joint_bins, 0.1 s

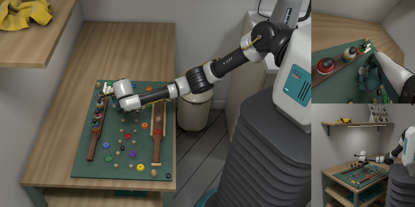R joints 19 32 61 -8 -82 89, 402 -607 38, -1 -1 -100, -16 -99 1, 15, tips 18 25 107, 18 67 108, 6 44 68, -10 40 61, -21 39 55. Torso joints 441. Base. Camera 769 324 1048, -37 -60 -71, -85 53 0

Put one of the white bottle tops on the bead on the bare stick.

113 130 154 131 118 130 0 128 128 128 128 128 128 128 128 126 128 128 128 128 129 127 128 128 128 128
